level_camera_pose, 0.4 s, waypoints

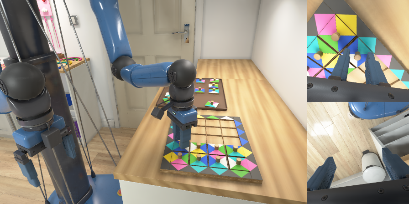R -266 346 373, 0 100 0, 49 0 87, 94. L 69 391 512, 0 100 0, -41 0 91, 33. Base. Camera 430, -2 44 90, 100 5 0
R433587343500600500549500587094 L517598378500600500459500591033 B500500500

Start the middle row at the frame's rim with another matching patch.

L518592387500600500453500588033
